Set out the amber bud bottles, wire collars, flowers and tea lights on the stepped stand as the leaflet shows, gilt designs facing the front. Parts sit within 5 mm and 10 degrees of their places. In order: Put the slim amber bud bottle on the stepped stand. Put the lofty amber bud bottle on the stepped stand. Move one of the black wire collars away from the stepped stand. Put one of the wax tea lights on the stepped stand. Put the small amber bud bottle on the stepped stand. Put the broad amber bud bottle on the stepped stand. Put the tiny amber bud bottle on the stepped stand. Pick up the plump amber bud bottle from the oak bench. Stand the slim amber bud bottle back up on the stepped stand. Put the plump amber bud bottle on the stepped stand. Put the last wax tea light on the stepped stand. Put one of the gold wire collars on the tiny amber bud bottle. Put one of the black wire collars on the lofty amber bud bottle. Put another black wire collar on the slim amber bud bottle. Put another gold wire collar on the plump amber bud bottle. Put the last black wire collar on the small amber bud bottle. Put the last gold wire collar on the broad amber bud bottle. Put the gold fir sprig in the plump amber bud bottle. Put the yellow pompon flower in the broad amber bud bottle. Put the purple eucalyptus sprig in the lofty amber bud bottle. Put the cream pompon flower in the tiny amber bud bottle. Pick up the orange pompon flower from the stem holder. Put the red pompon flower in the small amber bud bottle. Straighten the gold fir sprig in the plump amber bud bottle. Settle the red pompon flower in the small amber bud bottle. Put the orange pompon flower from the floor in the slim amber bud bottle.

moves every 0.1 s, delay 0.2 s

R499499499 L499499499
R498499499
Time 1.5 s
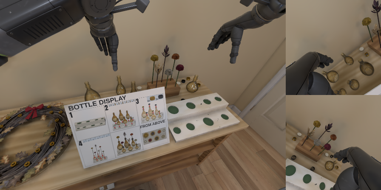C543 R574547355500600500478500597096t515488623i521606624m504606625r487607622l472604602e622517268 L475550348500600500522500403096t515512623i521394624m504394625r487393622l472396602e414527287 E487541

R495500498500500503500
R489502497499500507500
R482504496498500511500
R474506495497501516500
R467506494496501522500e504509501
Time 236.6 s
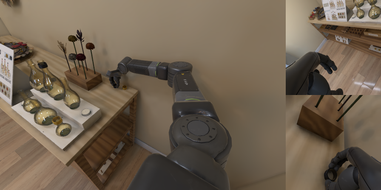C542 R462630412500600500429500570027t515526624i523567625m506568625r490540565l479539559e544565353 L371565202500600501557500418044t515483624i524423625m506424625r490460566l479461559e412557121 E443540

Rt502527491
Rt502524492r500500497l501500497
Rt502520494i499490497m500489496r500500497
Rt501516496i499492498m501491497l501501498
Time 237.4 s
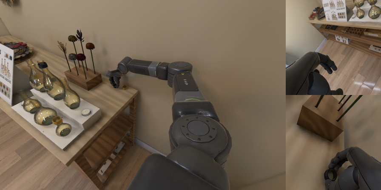C542 R462630412500600500429500570025t515526624i524566625m506568625r491540560l479539554e544565353 L371565202500600501557500418044t515483624i524423625m506424625r490460566l479461559e412557121 E443540

R495456491t500504499i499499500r499502499
R489452481t500503499m500498499r499502501l500501501
R482457471r500501502l500500502
R477464464t500506499m500497499
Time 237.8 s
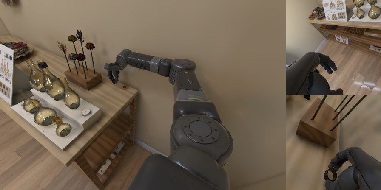C542 R461616410500600500429500570027t515525624i523567626m506568625r490541558l479540553e546562353 L371565202500600501557500418044t515483624i524423625m506424625r490460566l479461559e412557121 E443540

R475467461t501510498i500496499m500495499e492490502
R474467459t501514497i500494498m500493498r500501498l500501498e487489503
R474468459t501513497
R474468458t501511498i499495499r500501497
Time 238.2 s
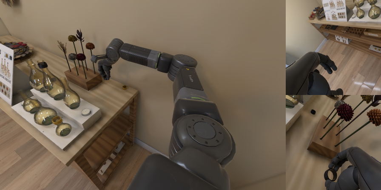C542 R452601395500600501429499570026t515526624i524566625m507568625r490542560l478540554e545558353 L371565202500600501557500418044t515483624i524423625m506424625r490460566l479461559e412557121 E443540

R474468459t501510498i499496499m499494498l500501498
R475468460t501509498m499495498r500501498
R474468459t500508499i500497500m500496499
R475469460t500506499i500498500l501500500e469484499
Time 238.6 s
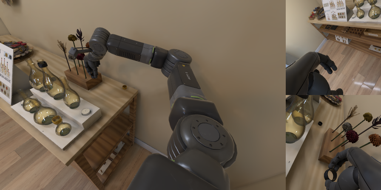C542 R441588378500600500429500570026t515526624i524566625m506568625r490543557l478542552e538554354 L371564202500600501557500418044t515483624i524423625m506424625r490460566l479461559e412557121 E443540

R474468459m500497499r500500501l501499501
R476469461t500504499r500499502l501499502
R476470461t500503499i500499499m500498499r500499503l500499502
R480477467r500499503l500499503
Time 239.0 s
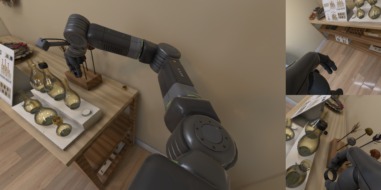C542 R430576362500600500429500570027t515525624i524566626m506568625r490543557l478541551e526550354 L371565202500600501557501418044t515483624i524423625m506424625r490460566l479461559e412557121 E443540

R485489476t500502500r500499503l500499503
R492499487t500505499r500499503
Rt501510498i499497500m499495499r500500501
Rt501513497i499495499m499494498r499501498l500501498
